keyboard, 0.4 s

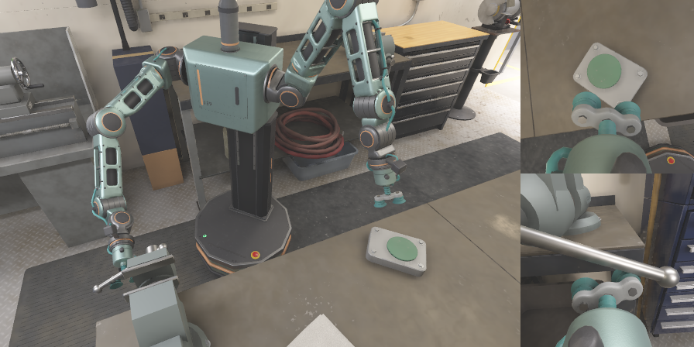R -361 734 418, 36 16 -92, -90 -19 -39, 40. L 346 581 563, 26 86 -43, -95 31 4, 40. Camera 1598, 0 65 76, 100 0 0

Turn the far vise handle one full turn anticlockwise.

R> a22 r75 s8
